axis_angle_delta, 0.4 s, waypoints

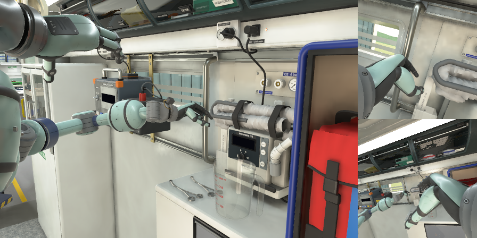R 411 -37 435, -25 81 -54, 76 51 42, 96, tips 15 -12 123, 21 106 124, 4 106 125, -13 107 122. L 615 582 212, 87 1 -50, -21 -90 -38, 19, tips 15 -23 124, 15 -70 125, 6 -43 74, -10 -40 66. Camera 651 -528 436, -13 97 -19, 99 14 0

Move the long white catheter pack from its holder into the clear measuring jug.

right rotation: 0.43 -0.70 0.57 0.1
left position: 1.8 0.4 -0.7; rotation: 0.06 -0.99 0.12 0.1; thumb: 0.0 0.0 0.0; index: 0.0 -0.1 0.0; middle: 0.0 0.0 0.0; ring: 0.0 0.0 0.0
